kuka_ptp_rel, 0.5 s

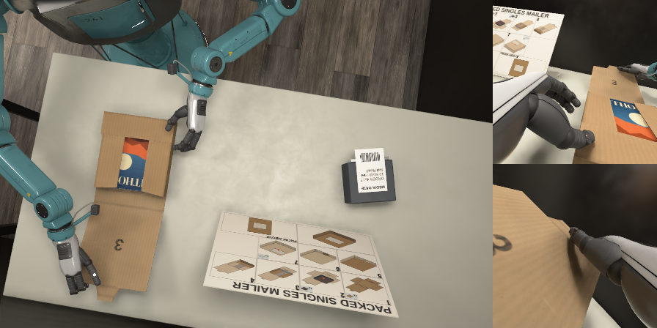R joints 80 30 -64 66 12 -46 61, 799 -264 30, 50 -8 -86, 85 -13 51, 0, tips 64 95 80, 23 73 101, 5 74 107. L joints 45 47 -48 132 18 -48 99, 515 66 56, 24 -79 -57, -97 -15 -21, 45, tips 16 -17 125, 21 -77 125, 4 -77 125. Torso joints 199. Base. Camera 723 209 1160, -7 2 -100, 29 96 0

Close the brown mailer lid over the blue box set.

R: PTP_REL {A1 7.19, A2 11.30, A3 1.54, A4 22.32, A5 18.65, A6 -10.08, A7 -11.26}
R: SET_index({index_x -0.1, index_y -1.8, index_z -0.6})
L: PTP_REL {A1 0.13, A2 0.02, A3 0.05, A4 0.16, A5 0.10, A6 -0.18, A7 0.01}
L: GRIP(44.6)
L: SET_thumb({thumb_x 0.9, thumb_y 1.0, thumb_z -0.4})
SET_torso({t1 -0.9})
